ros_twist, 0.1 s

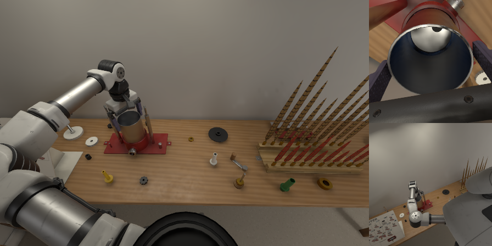R 720 246 167, 1 0 -100, -82 57 0, 110. Base. Camera 251 1 618, 71 1 -70, 1 -100 0

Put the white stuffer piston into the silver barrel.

twist: {linear: {x: 0.000, y: 0.000, z: 0.069}, angular: {x: 0.00, y: 0.00, z: 0.00}}
gripper: {position: 0.110}
cmd_vel: {linear: {x: 0.000, y: 0.000}, angular: {z: 0.00}}
